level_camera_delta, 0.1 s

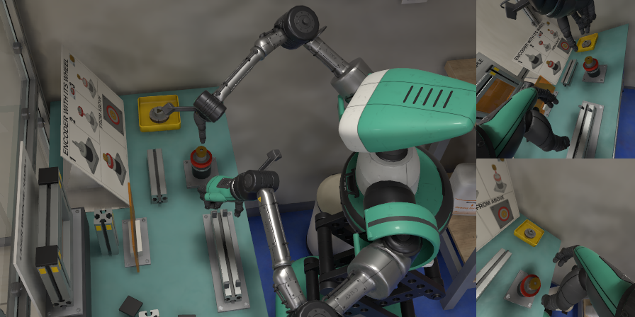R -45 1288 1124, 0 100 0, -7 0 100, 68, tips 15 5 124, 24 88 125, 6 88 125, -10 40 66, -21 39 59. L 16 1300 877, 0 100 0, 86 0 -51, 68, tips 15 -5 125, 24 -88 126, 6 -88 126, -10 -40 66, -21 -39 60. Base. Camera 1502, 3 78 62, 100 -4 0

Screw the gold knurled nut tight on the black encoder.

done
